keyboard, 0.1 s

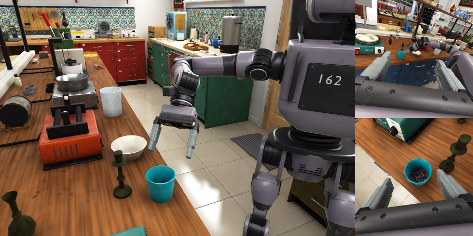R -16 337 527, -23 69 -69, -95 0 32, 94. L 513 82 470, -98 10 15, 14 -10 99, 94. Camera 457, 0 42 91, 100 -1 0

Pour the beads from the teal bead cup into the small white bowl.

R> a7 f14 s4
